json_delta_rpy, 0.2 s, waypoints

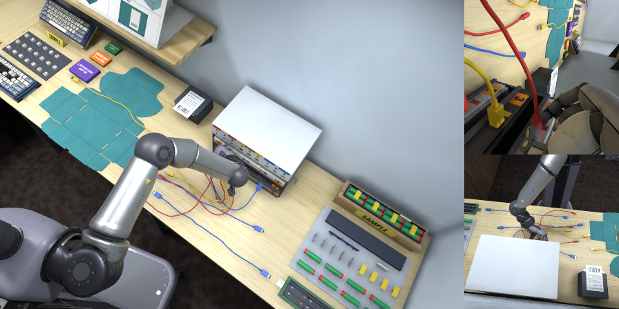R 577 -282 126, 69 -13 -71, 19 98 -1, 0, tips 19 30 91, 15 48 92, 6 38 53, -8 36 47. Base. Camera 81 -431 1130, 44 12 -89, 36 -93 5

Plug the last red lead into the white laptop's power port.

{"arm": {"position": {"x": 5.1, "y": -2.8, "z": -1.9}, "rotation": {"roll": -0.1, "pitch": -0.1, "yaw": 0.6}, "thumb": {"thumb_x": 0.5, "thumb_y": 25.3, "thumb_z": -21.3}, "index": {"index_x": 6.3, "index_y": -23.9, "index_z": -20.3}, "middle": {"middle_x": 0.0, "middle_y": -0.5, "middle_z": 0.3}, "ring": {"ring_x": 0.0, "ring_y": 0.0, "ring_z": -0.1}}, "base": {"forward": 0.1, "left": 0.0, "turn_left": 0.0}}
